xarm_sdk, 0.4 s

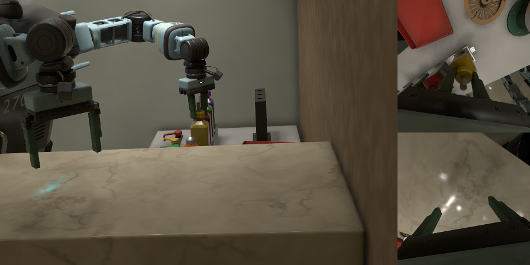R 551 -420 359, 0 1 -100, -50 -86 0, 110. L 406 448 188, 0 1 -100, -43 -90 0, 36. Base. Camera 1243 -1279 705, -42 86 -29, 91 42 -7
right.set_servo_cartesian([551.4, -420.1, 358.8, -179.8, 0.3, -30.2])
right.set_gripper_position(850)
left.set_servo_cartesian([406.4, 448.1, 188.5, -179.7, 0.4, -25.3])
left.set_gripper_position(275)
base.move(0.0, 0.0, 0.0)

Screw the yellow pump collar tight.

right.set_servo_cartesian([551.5, -420.1, 358.9, -179.8, 0.3, -30.2])
left.set_servo_cartesian([406.4, 448.0, 188.5, -180.1, 0.9, -78.9])
left.set_gripper_position(245)
base.move(0.2, 0.0, 0.0)
